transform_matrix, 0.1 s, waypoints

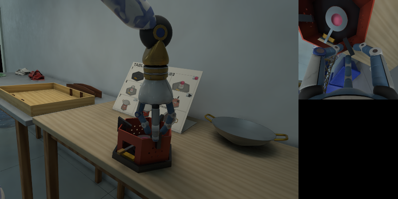R 512 -153 112, 11 -7 -99, -20 -98 5, 30, tips 0 -23 146, 20 11 146, -20 11 146. Base. Camera 86 -274 312, 92 32 -24, 35 -93 10
matrix: 0.974 -0.197 0.112 0.512 -0.190 -0.979 -0.070 -0.153 0.123 0.047 -0.991 0.112; gripper: 0.030; thumb: 0.000 -0.023 0.146; index: 0.020 0.011 0.146; middle: -0.020 0.011 0.146
base: 0.000 0.000 0.000

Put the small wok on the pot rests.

matrix: 0.974 -0.198 0.113 0.511 -0.191 -0.979 -0.070 -0.152 0.124 0.047 -0.991 0.127; gripper: 0.041; thumb: 0.000 -0.030 0.146; index: 0.026 0.015 0.146; middle: -0.026 0.015 0.146
